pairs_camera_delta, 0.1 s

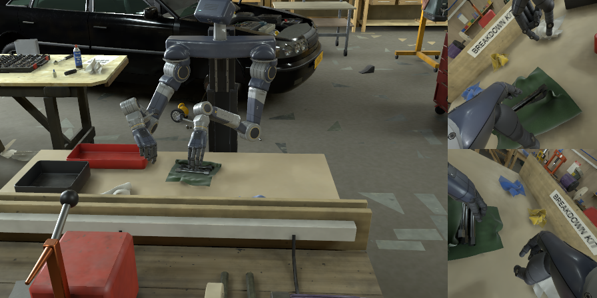R -308 44 1855, 1 90 43, 60 34 -73, 10, tips 15 29 124, 16 65 125, 6 43 74, -10 40 66, -21 39 60. L -131 55 1963, 1 91 41, 20 -40 89, 96, tips 15 12 123, 21 -104 125, 4 -106 125, -12 -107 122, -28 -104 102. Base. Camera 1744, -1 -90 -43

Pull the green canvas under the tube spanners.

R: position x=+0 y=+0 z=+0 grip=-1 thumb thumb_x=+0 thumb_y=+0 thumb_z=+0 index index_x=-1 index_y=+0 index_z=+0 middle middle_x=+0 middle_y=+0 middle_z=+0 ring ring_x=+0 ring_y=+0 ring_z=+0 little little_x=-1 little_y=+0 little_z=+0 | L: position x=+0 y=+14 z=+7 thumb thumb_x=+0 thumb_y=+0 thumb_z=+0 index index_x=+0 index_y=-1 index_z=+0 middle middle_x=+0 middle_y=+0 middle_z=+0 ring ring_x=+0 ring_y=+0 ring_z=+0 little little_x=+0 little_y=+0 little_z=+0 | base forward=+0 left=+0 turn_left=+0.0
